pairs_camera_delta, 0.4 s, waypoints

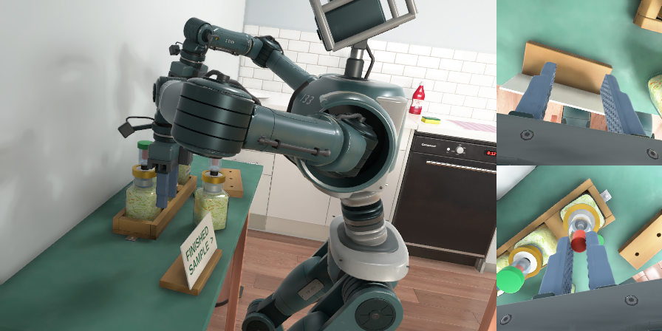R -192 -175 1159, -29 87 40, 51 -21 83, 15. L -166 63 822, -11 95 31, 14 -29 95, 47. Base. Camera 485, 11 -94 -31

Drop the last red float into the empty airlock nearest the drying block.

R: position x=-3 y=+16 z=+6 rotation rx=-0.5 ry=+0.0 rz=+0.0 grip=-5 | base forward=+0 left=+0 turn_left=+0.0
